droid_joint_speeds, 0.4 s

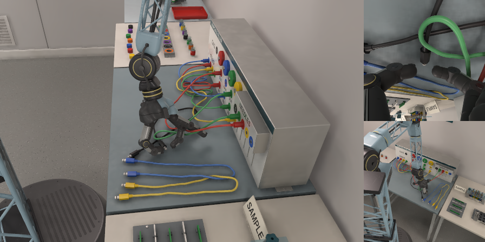R joints 22 78 -15 116 13 -26 -36, 419 -387 864, 4 -40 -92, 100 -1 4, 26, tips 0 -25 158, 30 125 157, 0 24 160, -30 125 157. Torso joints 858. Camera 34 -1026 1566, 44 65 -62, 84 -54 3

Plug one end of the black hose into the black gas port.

[-0.10, 0.04, 0.03, 0.03, 0.08, -0.04, 0.04, 0.83, 0.000, 0.000, 0.000, 0.000, -0.003, 0.003, 0.000, 0.000, 0.000, 0.000, 0.000, 0.000, 0.000]
